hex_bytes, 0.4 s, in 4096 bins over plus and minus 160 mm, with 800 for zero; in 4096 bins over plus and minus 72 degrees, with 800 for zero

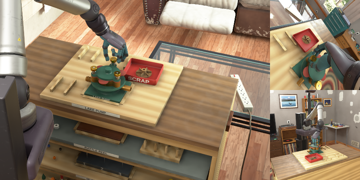R -53 972 1515, -10 99 -1, 99 10 5, 30, tips 15 24 124, 24 69 125, 7 69 125, -10 40 66, -22 39 59. Camera 1107, 2 60 80, 100 -3 0

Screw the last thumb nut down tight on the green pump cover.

7FF7FF80680279A3D0B08800800800800800800800800800800800800800800800
